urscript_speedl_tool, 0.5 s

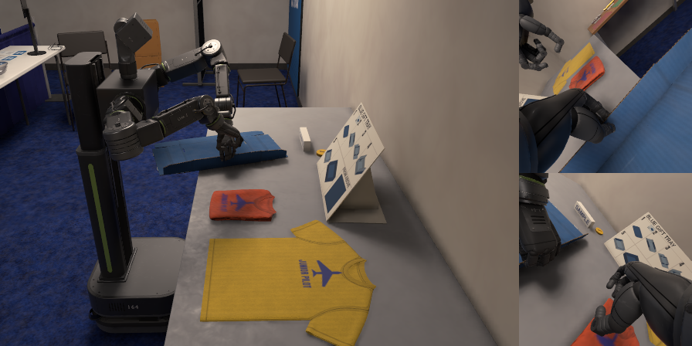R -100 658 1434, 0 100 0, 93 0 37, 20, tips 13 17 90, 14 62 91, 5 37 63, -8 34 56, -18 33 50. L -138 760 1586, 0 100 0, -14 0 99, 0, tips 15 -35 103, 17 -45 105, 2 -43 105, -10 -43 101, -23 -50 91. Base. Camera 808, 0 46 89, 100 -1 0

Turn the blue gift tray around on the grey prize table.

speedl(in_tool([0.000, 0.000, 0.000, 0.00, 0.00, 0.00]), a=5) # right
rq_move(192) # right
set_thumb([0.000, 0.000, 0.000]) # right
set_index([0.000, 0.000, 0.000]) # right
set_middle([0.000, 0.000, 0.000]) # right
set_ring([0.000, 0.000, 0.000]) # right
set_little([0.000, 0.000, 0.000]) # right
speedl(in_tool([-0.068, -0.002, 0.001, 0.00, 0.00, -0.45]), a=5) # left
rq_move(255) # left
set_thumb([-0.002, 0.000, 0.003]) # left
set_index([0.000, 0.003, 0.000]) # left
set_middle([0.000, 0.000, 0.000]) # left
set_ring([-0.001, -0.002, 0.001]) # left
set_little([0.000, 0.000, 0.000]) # left
set_base([0.000, 0.000, 0.000])
